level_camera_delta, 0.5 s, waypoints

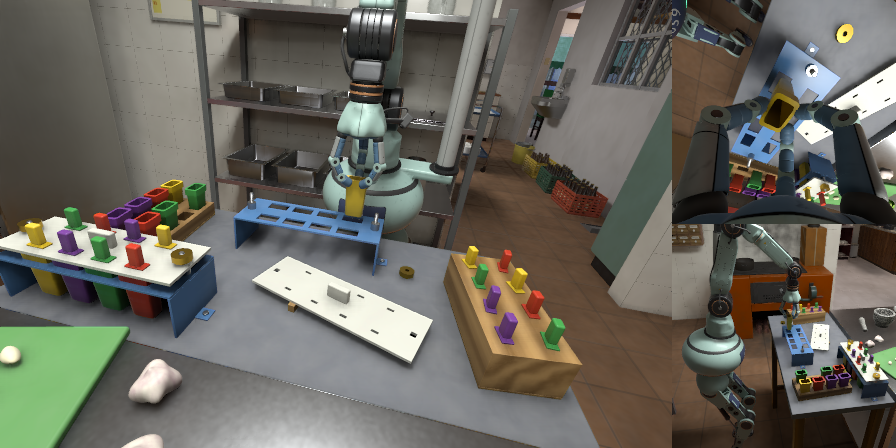R 59 213 623, 1 100 3, -21 3 -98, 29, tips 0 -28 147, 14 13 144, -15 13 143. Base. Camera 383, 4 45 89, 100 -8 0

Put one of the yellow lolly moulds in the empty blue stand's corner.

R499552503501501501485t500516494i494492496m506492496 B500500500
